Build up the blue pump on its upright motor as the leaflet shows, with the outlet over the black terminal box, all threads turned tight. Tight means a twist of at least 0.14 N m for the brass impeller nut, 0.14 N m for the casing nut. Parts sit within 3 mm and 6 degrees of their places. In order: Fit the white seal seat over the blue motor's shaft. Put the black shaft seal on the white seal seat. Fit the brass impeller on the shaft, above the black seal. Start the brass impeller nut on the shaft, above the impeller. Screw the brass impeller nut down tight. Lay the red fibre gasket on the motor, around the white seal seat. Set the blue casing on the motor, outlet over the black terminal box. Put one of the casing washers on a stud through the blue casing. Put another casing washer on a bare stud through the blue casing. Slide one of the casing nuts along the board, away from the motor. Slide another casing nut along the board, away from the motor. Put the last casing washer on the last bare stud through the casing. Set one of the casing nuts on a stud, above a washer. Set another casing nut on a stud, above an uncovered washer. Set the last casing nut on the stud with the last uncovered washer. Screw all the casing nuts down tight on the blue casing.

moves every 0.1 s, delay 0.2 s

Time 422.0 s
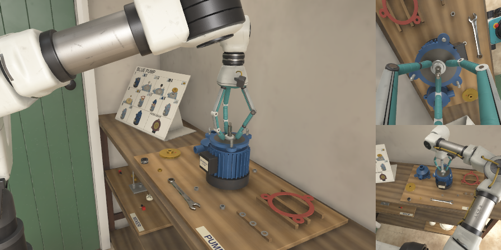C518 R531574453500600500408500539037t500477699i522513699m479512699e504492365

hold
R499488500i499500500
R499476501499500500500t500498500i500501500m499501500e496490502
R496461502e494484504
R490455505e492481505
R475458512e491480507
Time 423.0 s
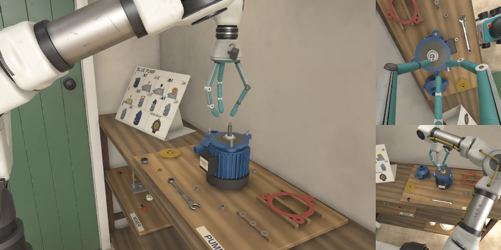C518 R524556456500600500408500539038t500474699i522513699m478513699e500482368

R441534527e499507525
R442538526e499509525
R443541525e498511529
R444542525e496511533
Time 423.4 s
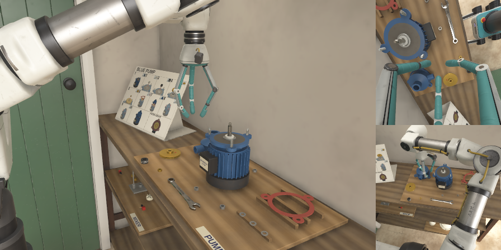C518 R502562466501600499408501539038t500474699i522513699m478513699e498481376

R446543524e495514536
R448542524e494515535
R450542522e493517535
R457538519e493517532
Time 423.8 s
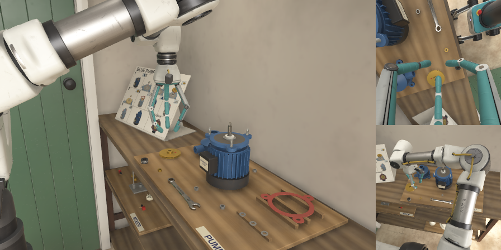C518 R483578475501600499408501539038t500474699i522513699m478513699e496484388

R464534515e494516526
R475529511
R485525506
R493515503
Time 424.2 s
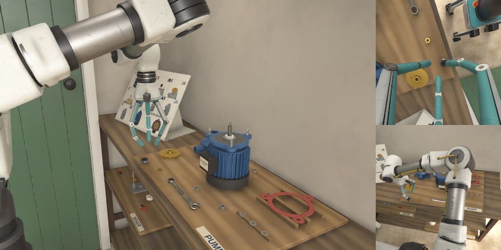C518 R467592483500600499408501539038t500474699i522513699m478513699e493490401

R497506501
hold
hold
R500504500501500500500
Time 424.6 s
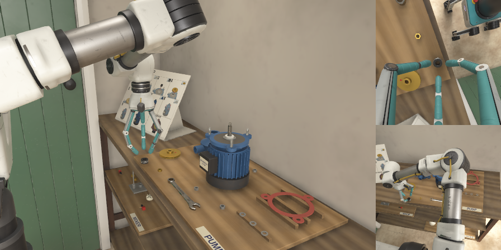C518 R463599484500600499408500539038t500474699i522513699m478513699e493493404

R500510499
R500515499
R499517500
R499515500
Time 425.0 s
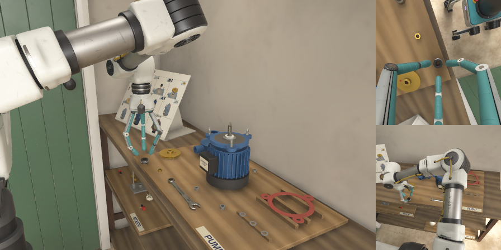C518 R463601484500600500408500539038t500474699i522513699m478513699e493494404

R499512500e500505504
R499506501
hold
R499500501
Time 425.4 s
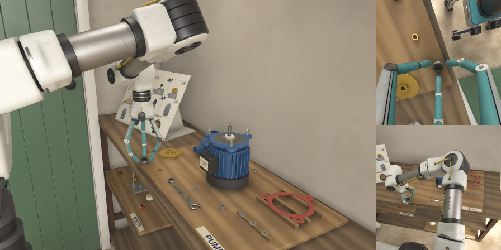C518 R463607484500600500408500539038t500474699i522513699m478513699e494498405

hold
Rt500504500i497498500m503498500
R499499500
Ri497498500m503498500
Rt500503500i497498500m503498500
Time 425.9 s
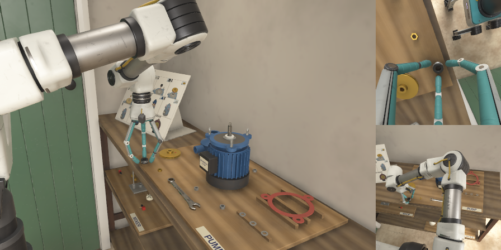C518 R463607484500600500408500539037t500476699i521513699m479512699e494497405

Rt500503500i497498500m503498500
Rt500503500i497498500m503498500
Rt500503501i497498501m503498501
Rt500503500i497498500m503498500
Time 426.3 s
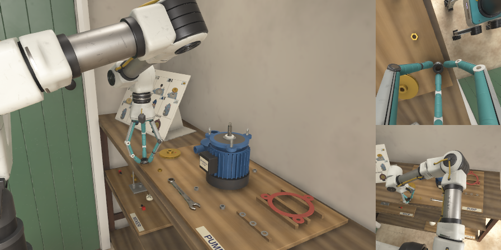C518 R463607484500600500408500539027t500480699i517510699m483510699e494497405

Rt500499500i500499500m504498500
Rt500506498i492495497m508496497
Rt500517494i479488491m520489491
Rt500526490i467483484m530482485
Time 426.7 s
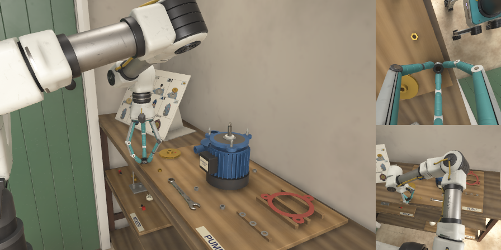C518 R463607484500600500408500539023t500482699i515509700m485508700e494497405

Rt500527489i465481483m531481484
Rm531480484
Rt500525491
hold
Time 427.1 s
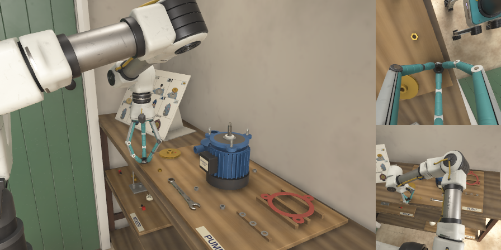C518 R463607484500600500408500539018t500485698i514508699m487508699e494497405

hold
R499489500
R501477499
R509465496
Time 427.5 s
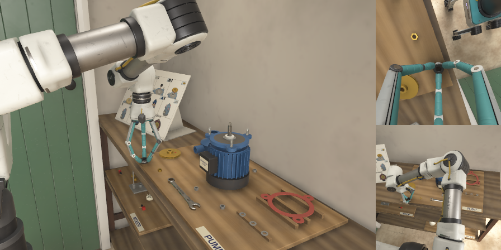C518 R463607484500600500408500539018t500485698i514508699m487508699e494497405

R518460491
R531456486e507478469
R542454480
R550453477
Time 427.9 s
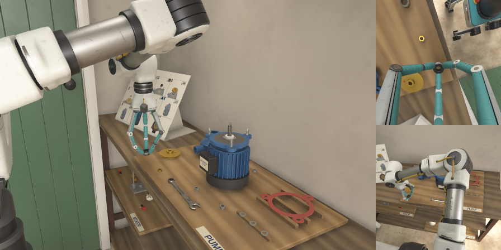C518 R466597482500600501408500539018t500485698i514508699m487508699e495493400

R554456475
R557458474e507489461
R558460474
R559461473
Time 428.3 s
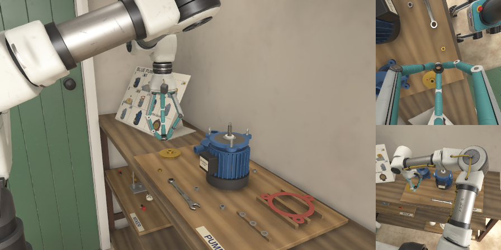C518 R484581474500600501408499539018t500485698i514508699m487508699e498486386

R559463473
R558465474e502496477
R556467475e501497481
R551472477e501499486
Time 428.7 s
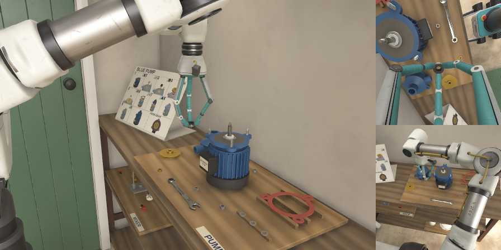C518 R506567464499600501408499539018t500485698i514508699m487508699e500483372

R544480480e502503489
R532493486e503506494
R519504491e503506497
R508507496
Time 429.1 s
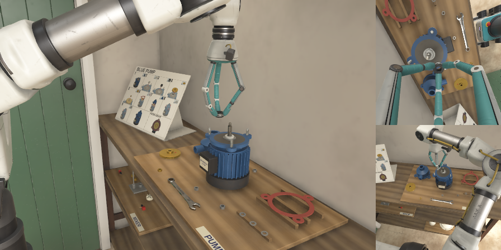C518 R525557455499600501408499539018t500485698i514508699m487508699e500483366

hold
hold
hold
hold
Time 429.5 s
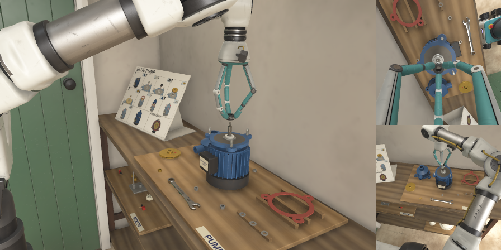C518 R531558453500600500408500539018t500485698i514508699m487508699e501484365

Rt500524491i466481482m532480483
hold
R498499501
hold
hold
